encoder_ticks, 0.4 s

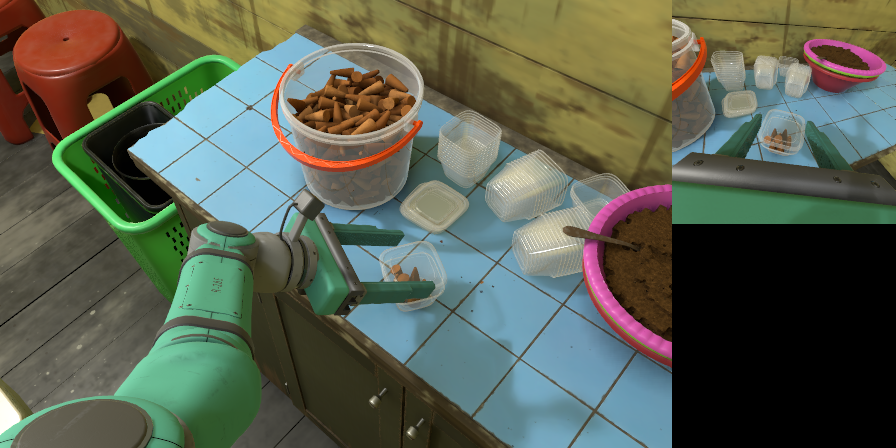R joints -38 88 -125 101 12 -64 -65, 243 738 83, 36 77 -53, 91 -42 0, 81. Camera 537 349 793, -46 42 -79, 73 68 -7
1611,3046,628,3193,2184,1325,1313,81

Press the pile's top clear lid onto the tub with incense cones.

1610,3043,628,3192,2186,1318,1314,79
